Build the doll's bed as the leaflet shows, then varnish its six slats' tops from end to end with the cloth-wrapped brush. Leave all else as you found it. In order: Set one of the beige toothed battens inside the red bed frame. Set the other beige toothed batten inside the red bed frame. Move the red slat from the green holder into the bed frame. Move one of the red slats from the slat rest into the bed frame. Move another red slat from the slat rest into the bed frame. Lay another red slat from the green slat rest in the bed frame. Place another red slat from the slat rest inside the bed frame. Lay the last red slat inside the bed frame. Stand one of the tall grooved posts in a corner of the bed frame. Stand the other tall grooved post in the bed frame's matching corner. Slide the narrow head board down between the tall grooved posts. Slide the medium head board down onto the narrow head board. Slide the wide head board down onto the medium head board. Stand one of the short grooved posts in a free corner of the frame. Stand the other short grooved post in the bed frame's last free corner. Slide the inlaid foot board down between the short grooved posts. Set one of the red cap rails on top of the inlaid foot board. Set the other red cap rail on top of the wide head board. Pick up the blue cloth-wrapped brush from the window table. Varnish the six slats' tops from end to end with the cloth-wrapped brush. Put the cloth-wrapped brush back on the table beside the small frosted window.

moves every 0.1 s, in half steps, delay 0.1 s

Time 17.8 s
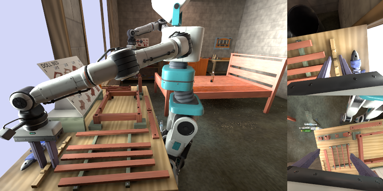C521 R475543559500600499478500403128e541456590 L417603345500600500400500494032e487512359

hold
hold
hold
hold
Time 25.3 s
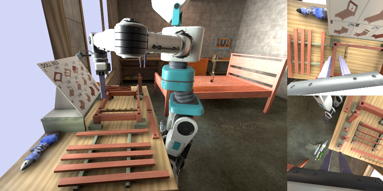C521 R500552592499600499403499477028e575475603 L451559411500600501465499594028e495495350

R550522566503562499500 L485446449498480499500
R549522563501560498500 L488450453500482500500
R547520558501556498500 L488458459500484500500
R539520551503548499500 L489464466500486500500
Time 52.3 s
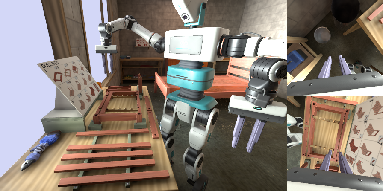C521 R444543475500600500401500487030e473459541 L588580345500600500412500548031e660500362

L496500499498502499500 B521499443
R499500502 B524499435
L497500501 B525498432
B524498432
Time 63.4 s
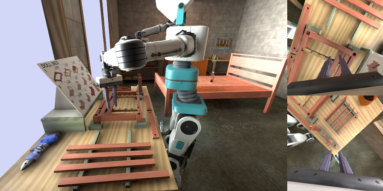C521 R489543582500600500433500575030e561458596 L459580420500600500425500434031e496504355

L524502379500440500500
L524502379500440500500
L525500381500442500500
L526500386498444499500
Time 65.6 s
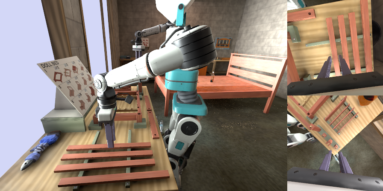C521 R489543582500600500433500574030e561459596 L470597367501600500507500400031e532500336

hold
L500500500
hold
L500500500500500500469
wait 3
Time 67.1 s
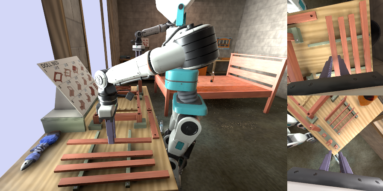C521 R489543582500600500433500575030e561459596 L470592368500600500505500400023e534499336

L532460597501546498500
L521472610501552498500
L504482615501556498500e417516522
L491490616500556500500e400512533
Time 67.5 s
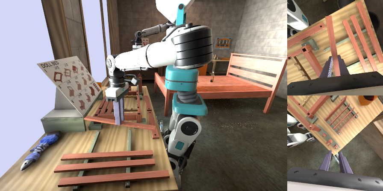C521 R489543582500600500433500575030e561459596 L476581389500600500471500404023e529500337

L481492614500558500500
L474494614502558501500
L470498615503556499500
L468500614502556501500
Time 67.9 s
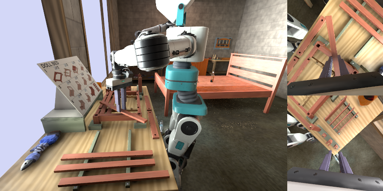C521 R489543583500600500433500575030e561459596 L473579414500600499433500426023e506503347

L466500613502556501500e411506588
L467500611502556501500e422504593
L468500608502554501500e434506595
L473500595502546501500e449504584
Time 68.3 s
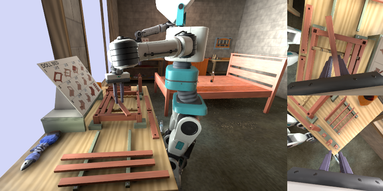C521 R489543583500600500433500574030e561459596 L466579439501600499408500461023e486505367

L478502577502538501500e465500566
L485512552502526501500
L491518531501516503500
L497514514
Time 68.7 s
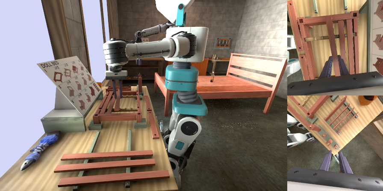C521 R489543583500600500433500575030e561459596 L461580455501600500401501487023e477506383

hold
L501500498
hold
hold
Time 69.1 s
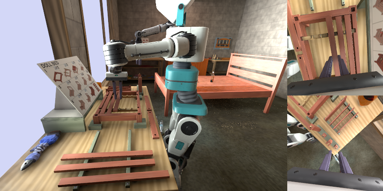C521 R489543582500600500433500574030e561459596 L460582458500600500400500492023e477506384

L500500500
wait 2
L500504496498502499500
L497508490496502499500
L498512493496500499500
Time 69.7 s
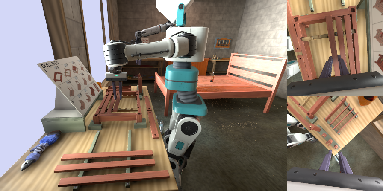C521 R489543582500600500433500575030e561459596 L460583457500600499400500493023e477507384

L501512498496500499500
L500506504
L498502510
L499504508504500501500
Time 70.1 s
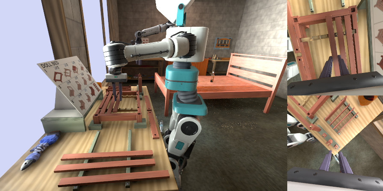C521 R489543582500600500433500575030e561459596 L460584456501600497400501493023e476507386

L499508504506500502500
L500506500
hold
L500500500
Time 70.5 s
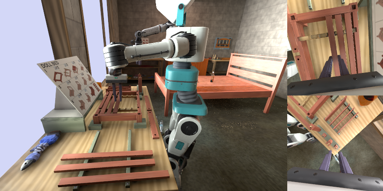C521 R489543582500600500433500575030e561459596 L460586457500600499400500493023e476508385

hold
L500500500501500498510
L500500500501500498508
hold
hold
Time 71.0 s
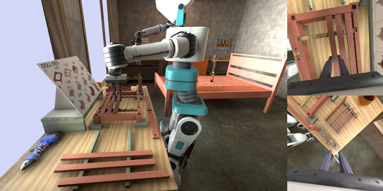C521 R489543582500600500433500575030e561459596 L460586457501600500400501493028e477508385

L501496498
L501482492500496500500
L501468479500490500500
L504472448500476500500
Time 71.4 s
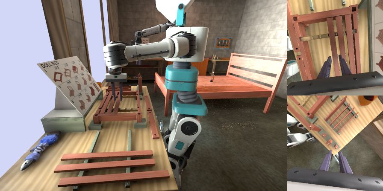C521 R489543583500600500433500575030e561459596 L460583456501600500400501490031e477508384

L510486416500464500500
L512496395500456500500
L513502385500450500500
L515502382500448500500
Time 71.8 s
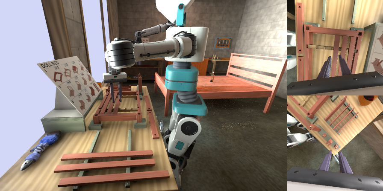C521 R489543582500600500433500574030e561459596 L462580437500600500407500463031e484505369

L515500382498448499500
L513500381498448499500
L513502381498448499500
L515502382500448500500
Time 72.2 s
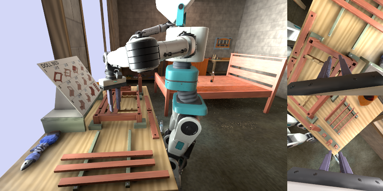C521 R489543582500600500433500575030e561459596 L465580411500600500429500429031e503504350

L515500382500448500500
L513500381498448499500
L513500381498448499500
L512500383498448499500
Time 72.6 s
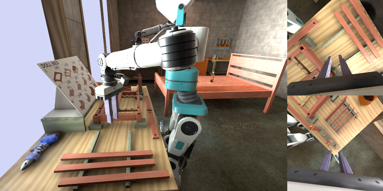C521 R489543582500600500433500575030e561459596 L468581385500600500462500407031e523501339

L513500385500450500500
L511502397500456500500
Re502500501 L508504415498462499500e538498495
L507512443498474499500
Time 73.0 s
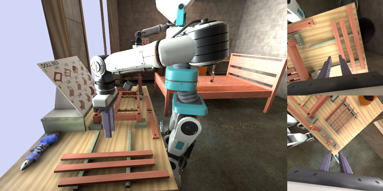C521 R489543582500600500433500575030e561459596 L471581361500600501498501400031e538497335

L504518467498486499500
L501516485498494499500
L500506496
hold
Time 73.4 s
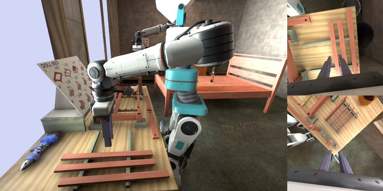C521 R489543582500600500433500575030e561459596 L471584355500600500508500400031e541498335

hold
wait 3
L500520500
L500540500
L499552502
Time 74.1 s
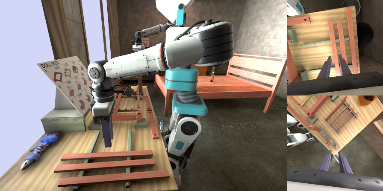C521 R489543582500600500433500575030e561459596 L471584355500600500508500400031e541498335

L499556502
L500546500
L500534500
L500518500
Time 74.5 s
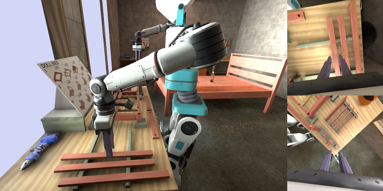C521 R489543582500600500433500574030e561459596 L471596355500600500508500400031e537498335

hold
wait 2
L500500500500500500469
hold
hold
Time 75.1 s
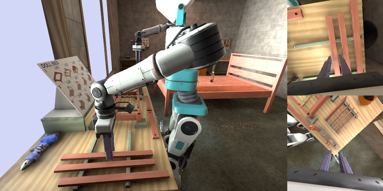C521 R489543582500600500433500575030e561459596 L471599355500600500508500400031e536499335

hold
hold
hold
L501486503500502500500
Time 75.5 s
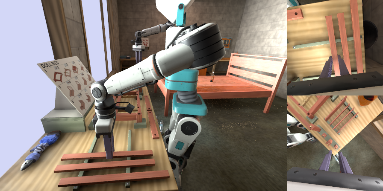C521 R489543582500600500433500575030e561459596 L471599355500600500508500400023e536499335

L504466508500504500500
L511450528500512500500
L526446557500524500500
L535450584500534500500
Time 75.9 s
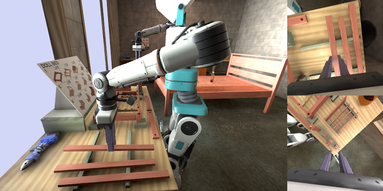C521 R489543582500600500433500575030e561459596 L473591359500600500501500400023e539498335

L537454601501542498500
L528462613501548498500
L514474621501552498500
L503482623503554499500
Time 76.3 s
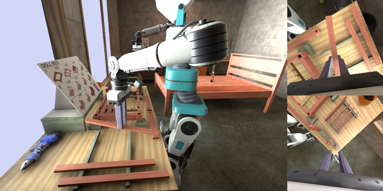C521 R489543582500600500433500575030e561459596 L480582379500600499473499404023e538497335

L492488625502554501500
L485494625502554501500e381516545
L481498625500554500500
L477498624500554500500
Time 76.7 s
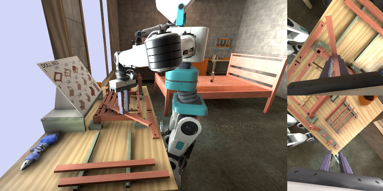C521 R489543582500600500433500574030e561459596 L478579409500600499432499426023e516502342

L477502624503554499500
L477500624503554499500
L477498624502554501500
L480500616504550501500
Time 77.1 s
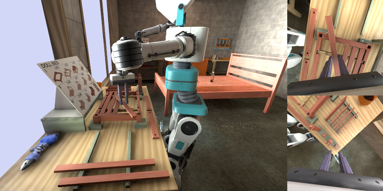C521 R489543582500600500433500574030e561459596 L473579436501600499408500460023e491505361

L483500603504544501500e447504591
L486506578502534501500e463500571
L490516550502522501500
L495518526502510501500
